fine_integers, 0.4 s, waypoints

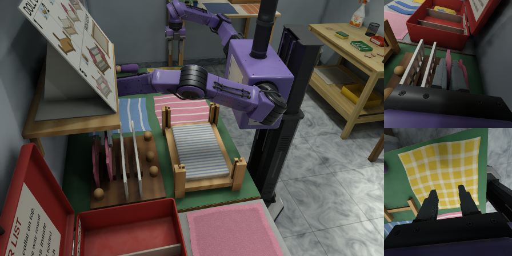R 350 -370 142, 0 0 -100, -100 -9 0, 43. L 619 315 144, -11 91 -40, 99 12 0, 11. Base. Camera 459 1035 793, -12 -76 -63, -99 11 5
35028,-37006,14169,23133,-21228,-4,4343,61851,31451,14411,-13990,-15820,-9147,1146,0,0,0

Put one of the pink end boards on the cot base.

35018,-37008,14171,23133,-21229,1,4343,60963,31355,14568,-13555,-16607,-10165,0,-7,0,-3
